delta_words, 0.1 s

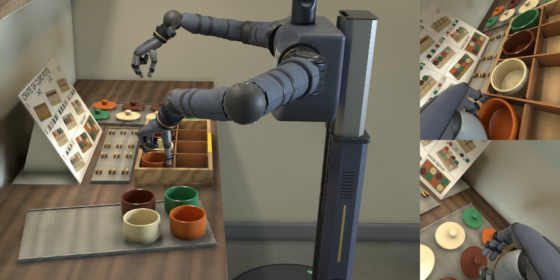R -227 610 2196, -1 100 -1, -98 -1 -19, 15, tips 15 32 125, 24 61 125, 6 62 125, -10 40 66, -21 39 60. L -139 697 1618, -1 100 -1, 72 0 -70, 61, tips 15 4 125, 15 -98 126, 7 -45 63, -10 -42 56, -22 -42 51. Base. Camera 762, 1 37 93, 100 -2 0

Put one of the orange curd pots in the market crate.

R right 0 open 1t500500500i500500500m500500500r500500500l500500500 L up 18 near 11t500501500i500501500m500500501r500500501l500501501 B500500500
